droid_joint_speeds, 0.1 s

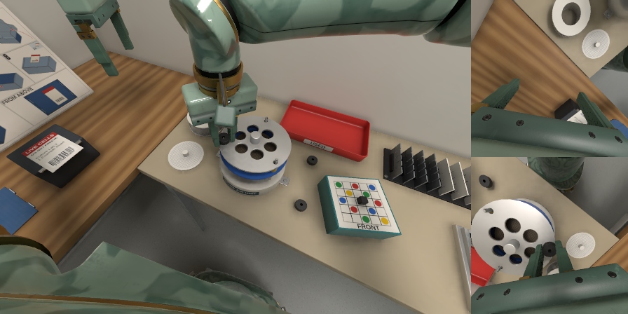R joints 130 -8 -100 87 -93 94 -157, 425 116 129, -1 0 -100, -62 78 1, 23. L joints 124 63 -87 90 152 -140 13, 527 403 206, 0 0 -100, -94 -35 0, 110. Torso joints 186. Base. Head 17 56. Camera 205 22 406, 54 17 -83, 30 -95 0

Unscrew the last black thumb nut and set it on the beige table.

[0.02, -0.05, 0.00, -0.03, -0.04, 0.08, 2.17, 0.66, 0.01, 0.01, 0.00, 0.02, 0.01, 0.00, 0.00, 0.00, 0.000, 0.000, 0.000, 0.00, 0.00, 0.00]
